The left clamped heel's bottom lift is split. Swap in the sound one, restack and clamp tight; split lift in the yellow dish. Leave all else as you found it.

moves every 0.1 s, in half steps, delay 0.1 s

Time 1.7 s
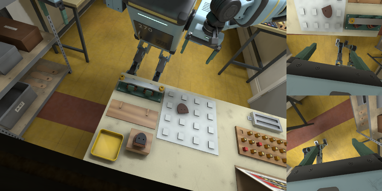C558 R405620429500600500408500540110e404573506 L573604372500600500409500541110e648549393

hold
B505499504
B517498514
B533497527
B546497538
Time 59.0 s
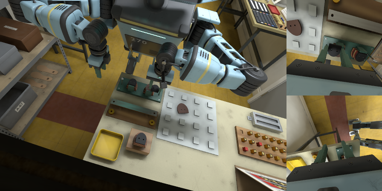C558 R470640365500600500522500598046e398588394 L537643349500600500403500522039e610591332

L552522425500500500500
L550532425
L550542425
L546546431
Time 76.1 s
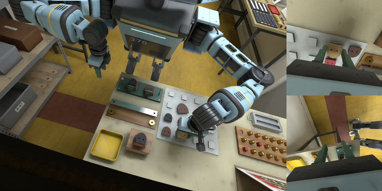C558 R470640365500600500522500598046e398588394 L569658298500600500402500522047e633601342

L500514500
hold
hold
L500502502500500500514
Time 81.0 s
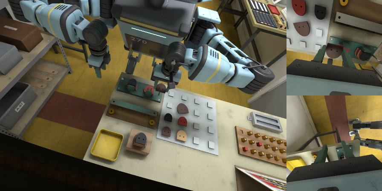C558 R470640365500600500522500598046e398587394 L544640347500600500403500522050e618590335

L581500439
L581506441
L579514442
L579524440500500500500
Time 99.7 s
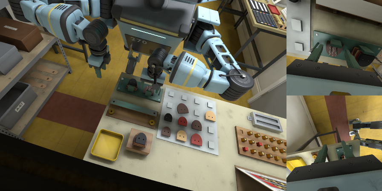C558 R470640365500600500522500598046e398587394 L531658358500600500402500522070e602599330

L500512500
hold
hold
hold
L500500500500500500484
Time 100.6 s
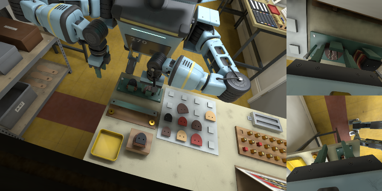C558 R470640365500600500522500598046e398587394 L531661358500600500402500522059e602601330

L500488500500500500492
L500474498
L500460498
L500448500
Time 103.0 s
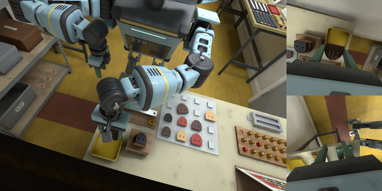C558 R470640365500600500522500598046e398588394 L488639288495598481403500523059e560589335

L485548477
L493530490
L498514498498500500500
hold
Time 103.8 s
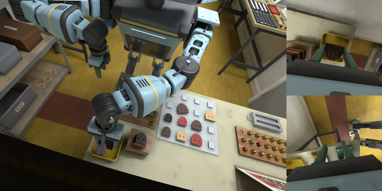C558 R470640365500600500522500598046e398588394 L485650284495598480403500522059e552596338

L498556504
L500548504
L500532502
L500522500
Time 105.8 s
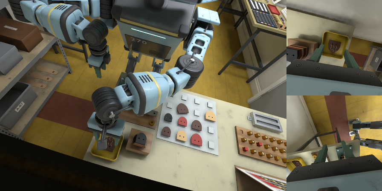C558 R470640365500600500522500598046e398588394 L486642286495598480403500523065e554594337

L572464536502496500500e599470470
L587486545506492500500e607480476
L593500551510488499508e609496482
L593502551510486499500e606500492
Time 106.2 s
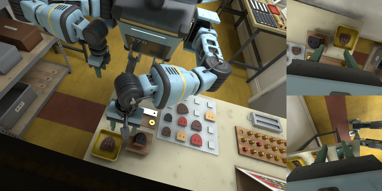C558 R470639365500600500522500598046e398588394 L503635294496598481402500519065e574587331

L593504551510486499500e598502497
L595504551510486499500e594502503
L593504551510486499500e593504509
L593504551510486499500e591502515
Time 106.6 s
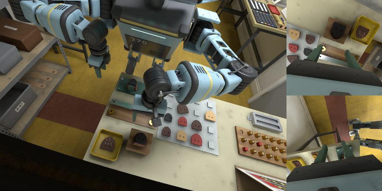C558 R470640365500600500522500598046e398588394 L523635305498599487400499509073e596587330

L595506553510486499500
L595514553510488499500
L593524553510488499500
L593532551510486499500
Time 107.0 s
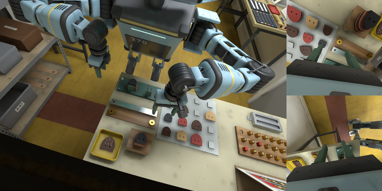C558 R470640365500600500522500598046e398588394 L544636316499600493400499499073e617589335

L593536551510486497500
L593538551510486497500
L589538549508490500500
L581538546504494500500e580514562
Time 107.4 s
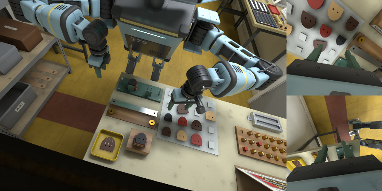C558 R470640365500600500522500598046e398588394 L564644326500600499401500489073e636594344

L562534535502498500500
L539532522
L521528511
L508520504
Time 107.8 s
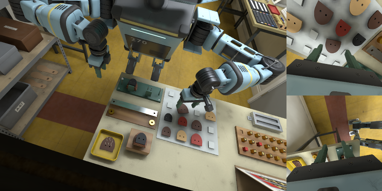C558 R470640365500600500522500598046e398588394 L576652333500600500401500487073e649597355

L502510500
hold
hold
L498508498
L500518498
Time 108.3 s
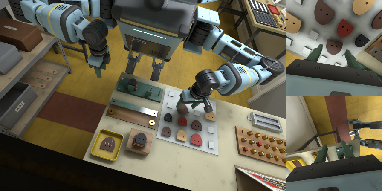C558 R470640365500600500522500598046e398588394 L576654333500600500401500487073e650599356

L500528500500498500500
L500532500
L500526500
L500518500
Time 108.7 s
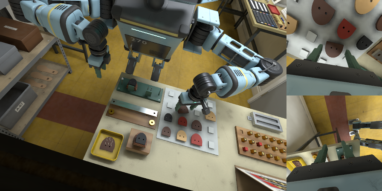C558 R470640365500600500522500598046e398588394 L576659333500600500401500486073e650601356

L500508500
hold
hold
L500500500500500500481
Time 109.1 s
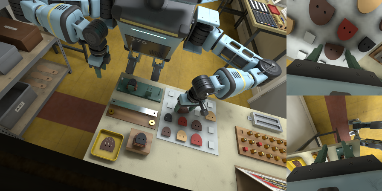C558 R470640365500600500522500598046e398588394 L576661333500600500401500486073e650602356

hold
hold
hold
L500494500
L500484500500500500492
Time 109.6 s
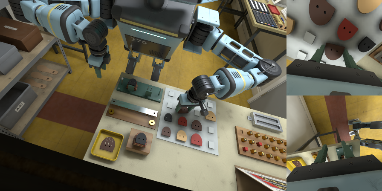C558 R470640365500600500522500598046e398588394 L576661333500600500401500486059e650602356

L494464504500502500500
L480440509500504500500
L459430520500508500500e474470473
L436436534500514500500e452462457
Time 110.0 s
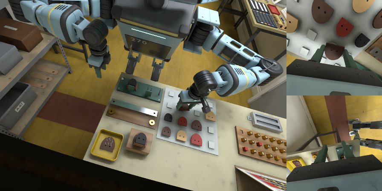C558 R470640365500600500522500598046e398588394 L574654334500600500401500488059e649599355

L418452543500520500500
L408474547500522500500
L407490549500520500500
L405496549500520500500e397482444
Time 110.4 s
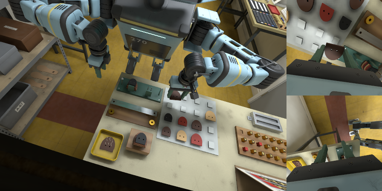C558 R470640365500600500522500598046e398587394 L558643343500600500400500501059e635593343

L409500549500520500500
L412500547500520500500
L428504538502516502500
L451514525502512502500
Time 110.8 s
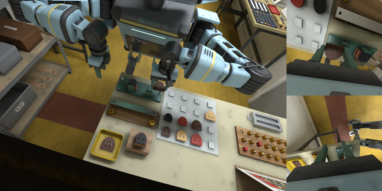C558 R470640365500600500522500598046e398588394 L538643354501600499401501517059e612590333

L475520513
L490526505500502500500
L498522500
L500510500
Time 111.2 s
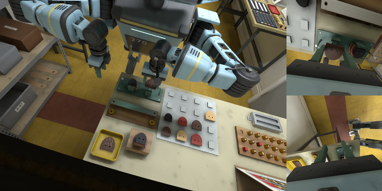C558 R470640365500600500522500598046e398588394 L531647358500600500402500522059e603592331

hold
hold
L502502500
L502504500500498502500
L500506502
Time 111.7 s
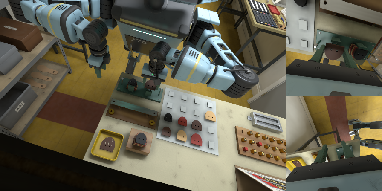C558 R470640365500600500522500598046e398588394 L531648358500600500402500522059e603593331

L500508502
L500510500
L500512500
L500512500
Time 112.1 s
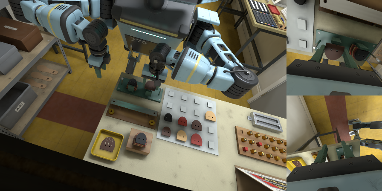C558 R470640365500600500522500598046e398588394 L531650358500600500402499521059e603594330

L500510500
L500510500e500500500
L500512500e500498500
L500512500
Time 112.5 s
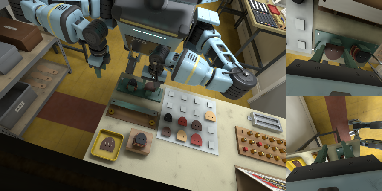C558 R470640365500600500522500598046e398588394 L531652358500600500402499521059e603595330

L500510500
L500510500
L500512500
L500512500
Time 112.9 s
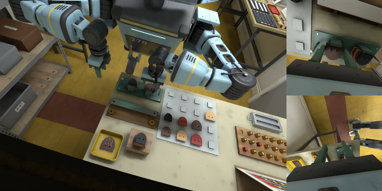C558 R470640365500600500522500598046e398588394 L531655358499600500402499521059e603596330

L500512500
L500512500
L500510500
L500510500
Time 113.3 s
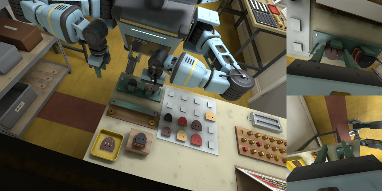C558 R470640365500600500522500598046e398588394 L531658358500600500402500521059e603598330

L500512500
L500512500
L502510500
L502510500
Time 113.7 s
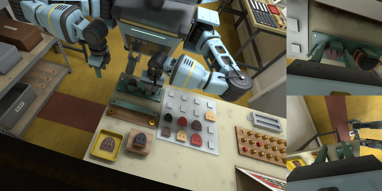C558 R470640365500600500522500598046e398588394 L531660358499600500402499521059e603599330

L500508500
hold
hold
L500502500500500500511
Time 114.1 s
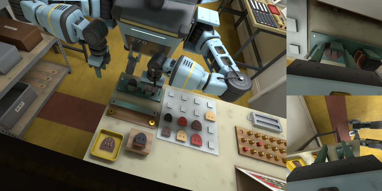C558 R470640365500600500522500598046e398588394 L531661358500600500402500521059e603600330

hold
hold
hold
L500494500
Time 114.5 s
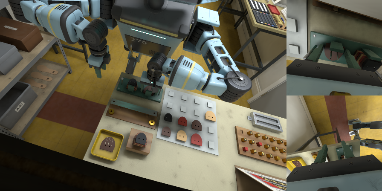C558 R470640365500600500522500598046e398588394 L531662358500600500402500521070e603600330

L500476500
L500452500
L500426500
L500418500
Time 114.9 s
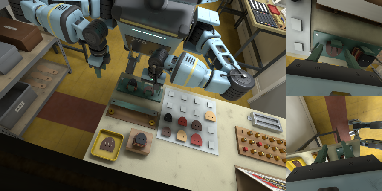C558 R470640365500600500522500598046e398588394 L531654358500600500402500521070e603597330

L504440498
L516470493e518476507
L539490484
L563498476
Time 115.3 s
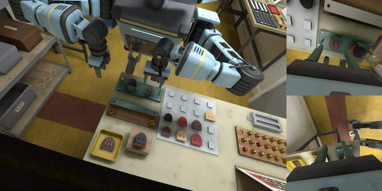C558 R470640365500600500522500598046e398588394 L533643357500600500402500521070e605590331

L584500469
L598500462
L602500462
L602500462
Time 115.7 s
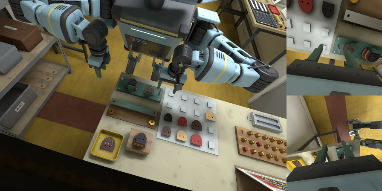C558 R470640365500600500522500598046e398588394 L552643349499600500402499521070e626592338

L602500460
L602500460502502500500e591508579
L600500460
L600500460
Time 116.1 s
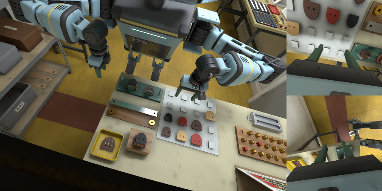C558 R470640365500600500522500598046e398588394 L575643340499600500402499522070e648595355

L602500460500500498500
L600502460
L600508462
L596520465
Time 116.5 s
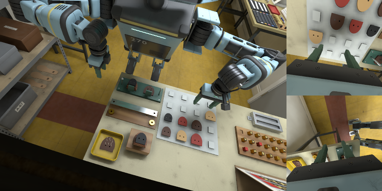C558 R470640365500600500522500598046e398588394 L597643331499600500402499522070e661598371

L580542469
L559556477
L533550486
L514532493
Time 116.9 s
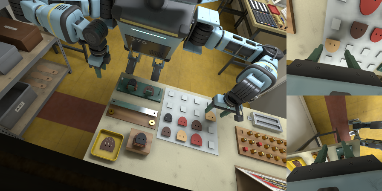C558 R470640365500600500522500598046e398588394 L613653325500600500402500522070e666600381

L504514498500500500500
L500504500
hold
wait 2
L498512502
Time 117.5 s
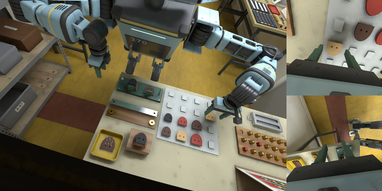C558 R470640365500600500522500598046e398588394 L614656325500600500402500522070e666601382

L498524502
L500528502
L500522500
L500512500
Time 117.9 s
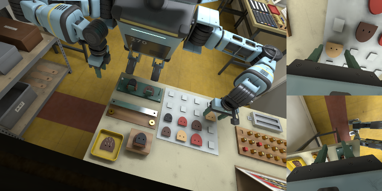C558 R470640365500600500522500598046e398588394 L614660325500600500402500522070e666601382

hold
hold
hold
L500500500500502500481
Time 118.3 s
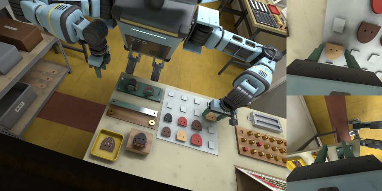C558 R470640365500600500522500598046e398588394 L614661325500600500402500522070e666602382

hold
hold
hold
L500494500
L500484500500500500492
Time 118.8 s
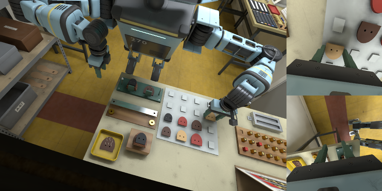C558 R470640365500600500522500598046e398588394 L614661325500600500403500523056e666602382

L494466502
L480444507
L459436514
L435440524e484484463
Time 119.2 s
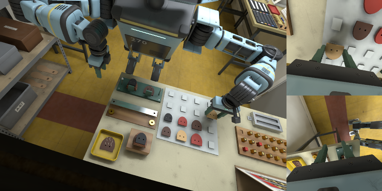C558 R470640365500600500522500598046e398588394 L612654326500600500403500523056e666601381

Re500496502 L418454531500498498500e477482451
L408474535e471486440
L406490537e462490436
L404496537e456492432
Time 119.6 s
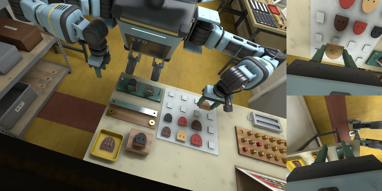C558 R470640365500600500522500598046e398587394 L595644332501600500402501522056e661598371

L404500535e450486429
L404502535
L404500537
L404500537
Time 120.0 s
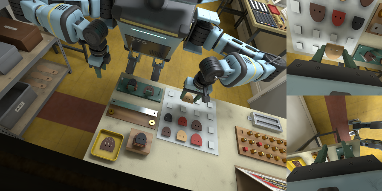C558 R470640365500600500522500598046e398588394 L574644341501600500402501522056e649595356

L406500535
L404500535
L404500535498500500500e397482442
L404500535
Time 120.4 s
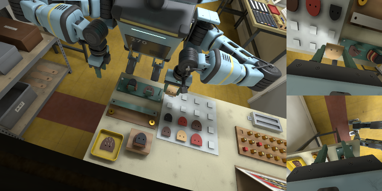C558 R470640365500600500522500598046e398587394 L553644349501600501403500522056e629593340

L414500533
L427498528
L451504519500500502500
L474510509
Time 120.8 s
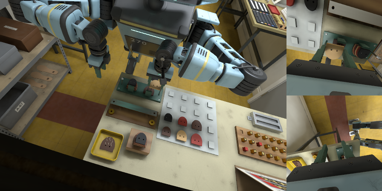C558 R470640365500600500522500598046e398588394 L534644356501600500403501522056e607590332

L490518505
L498522502
L500518500
hold
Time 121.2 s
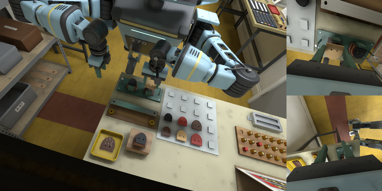C558 R470640365500600500522500598046e398588394 L531647358500600500403500522056e603592331

hold
hold
L500502500
L500504498
L500506498
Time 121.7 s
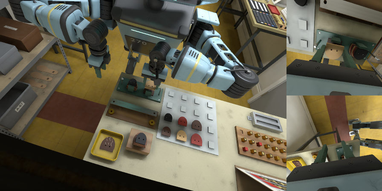C558 R470640365500600500522500598046e398588394 L531648358500600500403500522056e603593330

L500508500
L502510500
L502512500
L500512500
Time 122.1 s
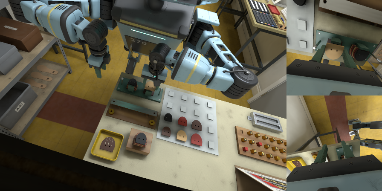C558 R470640365500600500522500598046e398588394 L531650358500600500403500522056e603594330

L500512500498502500500
L500512500
L500512500500500500500
L500512500
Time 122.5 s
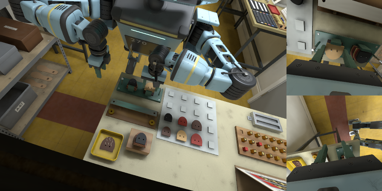C558 R470640365500600500522500598046e398588394 L531653358500600499403500523056e603596330

L500510500
L500510500
L500512500
L500512500
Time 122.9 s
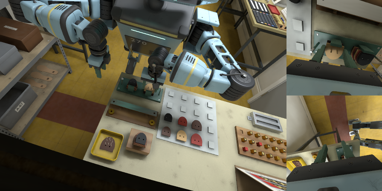C558 R470640365500600500522500598046e398588394 L531655358500600500403500523056e603597330

L500510500
L500510500
L500512500
L500512500
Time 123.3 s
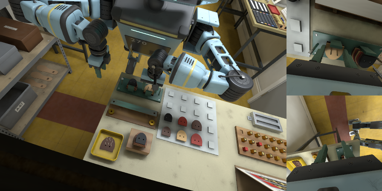C558 R470640365500600500522500598046e398588394 L531658358500600500403500523056e603599330

L500512500
L500510500
hold
hold
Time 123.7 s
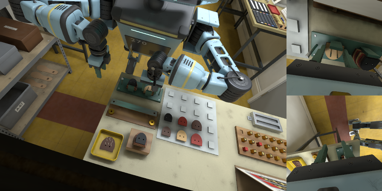C558 R470640365500600500522500598046e398588394 L531660358500600500403500523056e603600330

L502504500500500500511
hold
hold
hold
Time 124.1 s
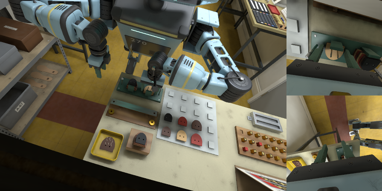C558 R470640365500600500522500598046e398588394 L531660358500600500403500523067e603601330

L498494500
L498478500
L500458500
L500436500
